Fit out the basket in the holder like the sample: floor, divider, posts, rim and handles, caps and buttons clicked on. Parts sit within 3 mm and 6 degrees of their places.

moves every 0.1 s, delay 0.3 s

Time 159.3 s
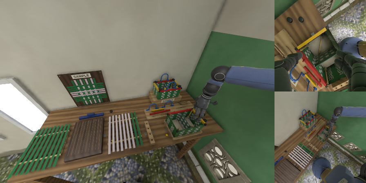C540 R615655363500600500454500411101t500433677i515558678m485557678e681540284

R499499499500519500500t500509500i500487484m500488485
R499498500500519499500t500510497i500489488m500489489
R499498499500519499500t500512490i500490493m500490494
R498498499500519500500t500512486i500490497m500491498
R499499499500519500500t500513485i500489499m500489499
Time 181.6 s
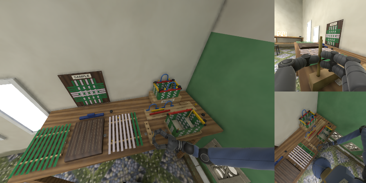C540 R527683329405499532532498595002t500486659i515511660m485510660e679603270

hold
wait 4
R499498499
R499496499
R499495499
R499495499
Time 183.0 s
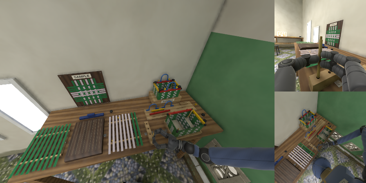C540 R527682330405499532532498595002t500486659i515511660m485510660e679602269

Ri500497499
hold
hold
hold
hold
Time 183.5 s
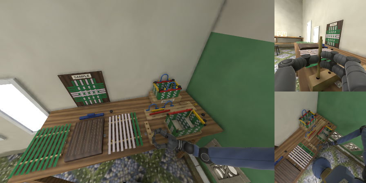C540 R526682330405499532532498595002t500486659i515511660m485510660e679602270

hold
R498498499
R498496499
hold
R500498499
hold
R500500499
R499501499
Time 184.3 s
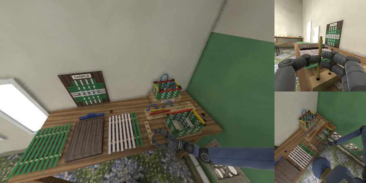C540 R526681330405499532532498595002t500486659i515511660m485510660e679602269

R499502499
hold
R499501499
R499499499
hold
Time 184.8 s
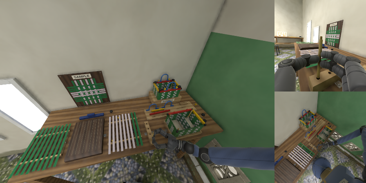C540 R526682330405498532532498595002t500486659i515511660m485510660e679603269

hold
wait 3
R498498499
R498496499
R499495499
hold
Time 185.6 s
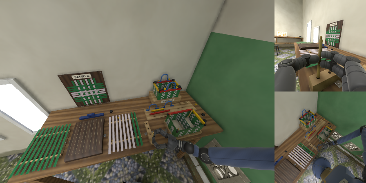C540 R526682330405499532532498595002t500486659i515511660m485510660e679603269

hold
R499500500
R499501500
R499501499
R499501499
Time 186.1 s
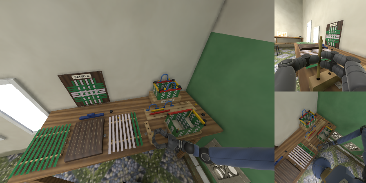C540 R526681330405499532532498595002t500486659i515511660m485510660e679602269

R499501499
R499502499
R499499499
hold
hold
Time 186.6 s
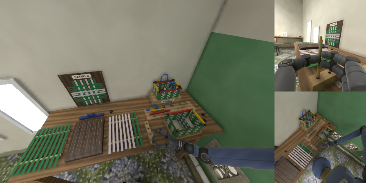C540 R526682330405498532532498595002t500486659i515511660m485510660e679603269

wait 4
R499500499
R499502499
R499504499
R499505499
R499505499
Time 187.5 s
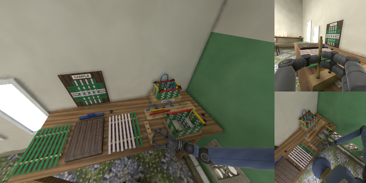C540 R526683330405499532532498595002t500486659i515511660m485510660e679603269

R499505499
R499504499
R499504500
R499504500
R499504499
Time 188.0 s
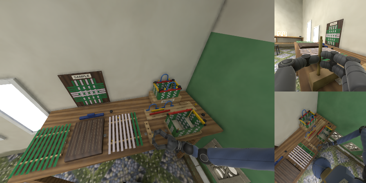C540 R526685329405499532532498595002t500486659i515511660m485510660e678605270

R499503499
hold
hold
hold
Rt500502499i500498499m500497498
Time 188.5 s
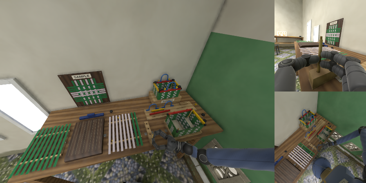C540 R527688330405499532532498595002t500486659i515511660m485510660e677606270

Rt500501500i500499500m500499500
Rt500499500i500501500m500501500
Rt500497500i500503500m500503500
Rt500496500i500505500m500504500
Rt500492500i500509500m500509500
Rt500489500i500513500m500513500
hold
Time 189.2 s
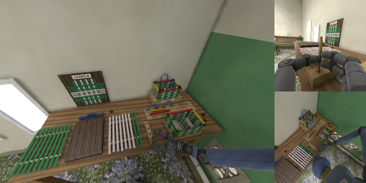C540 R527688330405499532532498595003t500485659i515511661m485511660e677606270

hold
hold
hold
Rm500501500
hold
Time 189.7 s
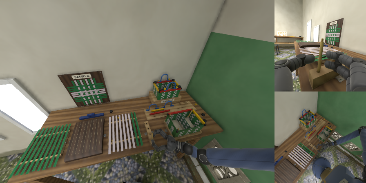C540 R527688330405499532532498595030t500473659i515525661m485525660e677606270

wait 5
R502498498
R510497495
R518493493
R522487492
R520482493
R515479494e511478487
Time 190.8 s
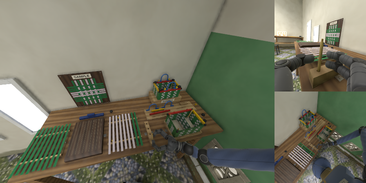C540 R529687328405499532532498595031t500472659i515526661m485526660e679603267

R509480496
R504483498
R502489499
hold
hold
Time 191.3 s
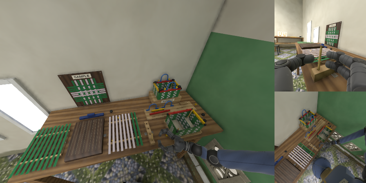C540 R538678326405499532532498595031t500472659i515526661m485526660e684594260

hold
Rt500499502i500502502m500502502
Rt500487511i500514511m500514511
Rt500464519i500537519m500537519
Rt500447516i500555516m500555516
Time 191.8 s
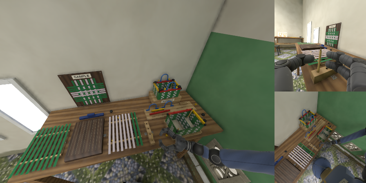C540 R538676326405499532532498595031t500472660i515526661m485526661e685593260

Rt500453508i500550507m500550507
hold
Rt500485497i500513497m500513497
hold
Rm500502499
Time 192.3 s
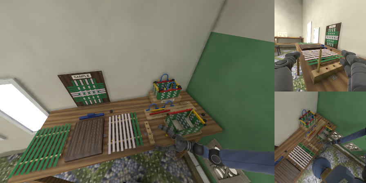C540 R538676326405499532532498595142t500418679i515583680m485583680e685593260

R496495500500499500500t500506499i500493500m500493500
R490487501501499501500t500512500i500488500m500487500
R483479503501499501500t500512500i500488500m500488500
R478473504500499501500t500510500i500489500m500489500
R476470504500498501500t500507500i500489500m500488500
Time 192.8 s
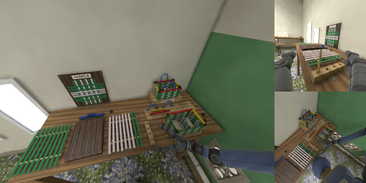C540 R537675326405498531531498595151t500413677i515586678m485586678e685593260

R476471503t500506500i500489500m500488500
R477473502501498500500t500505500i500489500m500488500e499495509
R478475500501498499500t500506500i500489500m500488500
R480478500500498499500t500507500i500489500m500488500
R481481499500497499500t500508500i500489500m500488500
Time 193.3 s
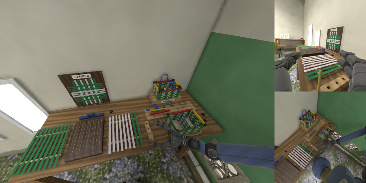C540 R525660328404497528528498596115t500428677i515566678m485565678e684592264

R482483499500497498500t500509500i500489500m500488500
R483485498500498498500t500509500i500488500m500488500
R484487497501498498500t500509500i500488500m500488500
R484489497501497497500t500509500i500488500m500488500
R485491498500497497500t500509500i500488500m500488500
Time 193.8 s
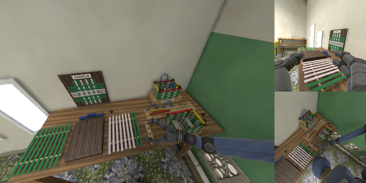C540 R516651328403499525525497597087t500439677i515550678m485548678e683591268

R486494499500497497500t500510500i500488500m500488500
R487495498501497496500t500511500i500488500m500488500
R488496498501497496500t500512500i500487500m500488500e498495510
R488497498500498496500t500512500i500488500m500495500e498495510
R489498499500498496500t500513500i500494500m500494500
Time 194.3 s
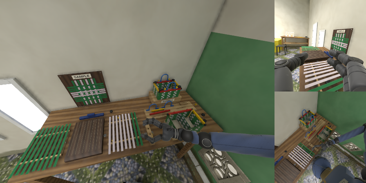C540 R509648328402504520519495598055t500453677i515533678m485530678e682591273

R489499499501497496500t500513500i500495500
R490501500501497496500t500514500
R490501501500498496500t500503499i500496499m500497499
R491502500500498495500t500503500i500499500m500499500
R491503500501498495500t500503500
